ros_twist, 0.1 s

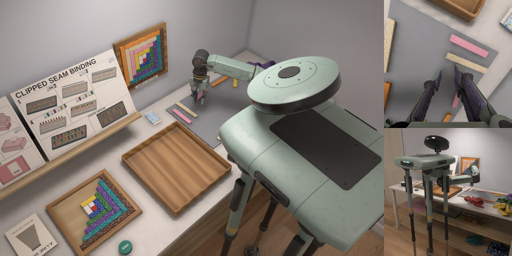R 678 -133 111, 0 0 -100, 87 50 0, 29. Base. Camera -230 635 1203, 52 -42 -74, -61 -79 2

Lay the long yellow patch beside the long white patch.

twist: {linear: {x: 0.057, y: -0.229, z: 0.001}, angular: {x: 0.08, y: 0.03, z: 0.13}}
gripper: {position: 0.029}
cmd_vel: {linear: {x: 0.000, y: 0.000}, angular: {z: 0.00}}
